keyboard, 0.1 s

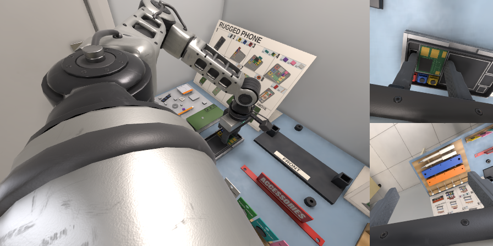R 333 -15 -256, 0 100 0, -40 0 92, 110. L 165 477 347, -1 100 2, -81 0 -59, 43. Base. Head 66 49. Camera 506, 0 76 65, 100 0 0

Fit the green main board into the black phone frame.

L> r3
